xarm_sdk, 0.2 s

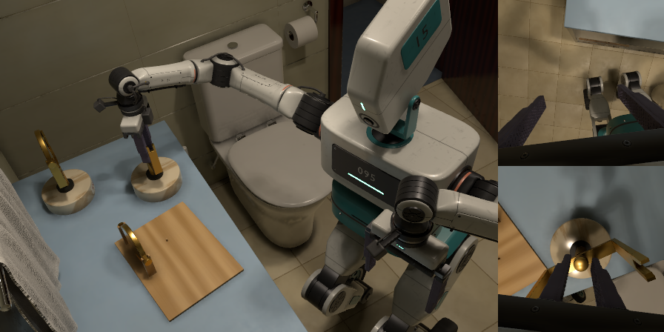R 364 -608 895, 1 0 -100, -74 -67 -1, 36. L 312 204 1004, 0 0 -100, 0 -100 0, 128. Base. Camera 838 450 1928, -43 -55 -72, -71 70 -11
right.set_servo_cartesian([364.5, -607.6, 895.4, -179.7, -0.3, -47.9])
right.set_gripper_position(236)
left.set_servo_cartesian([312.3, 203.8, 1004.1, 180.0, 0.0, 0.0])
left.set_gripper_position(850)
base.move(0.0, 0.0, 0.0)

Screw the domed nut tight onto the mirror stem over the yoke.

right.set_servo_cartesian([364.7, -607.6, 895.2, -180.1, 0.0, -39.4])
right.set_gripper_position(0)
left.set_servo_cartesian([312.4, 203.7, 1004.0, 180.0, 0.0, 0.0])
base.move(-0.1, 0.0, 0.0)
